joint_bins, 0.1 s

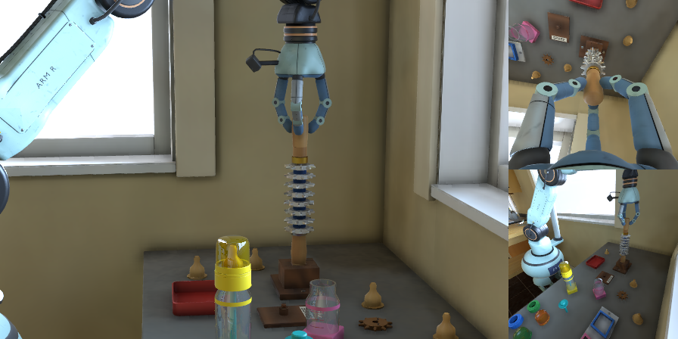R joints -18 25 60 -3 85 -46, 534 164 1088, 0 0 -100, 44 90 0, 23, tips 0 -20 146, 17 9 146, -17 10 146. Torso joints 200. Camera 77 -1182 1261, 26 95 -18, 96 -27 0

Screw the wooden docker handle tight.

128 128 128 128 128 169 15 128 128 128 128 128 128 128 128 128 128
